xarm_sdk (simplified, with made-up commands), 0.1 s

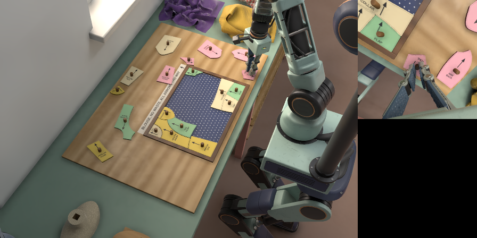R 273 -274 39, 0 0 -100, 76 -65 1, 11. Base. Camera 62 887 1220, 25 -55 -80, -91 -42 0
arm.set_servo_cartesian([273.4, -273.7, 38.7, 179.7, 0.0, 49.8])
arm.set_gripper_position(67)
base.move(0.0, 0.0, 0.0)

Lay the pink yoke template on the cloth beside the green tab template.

arm.set_servo_cartesian([274.3, -273.3, 40.7, 179.7, 0.0, 49.8])
arm.set_gripper_position(0)
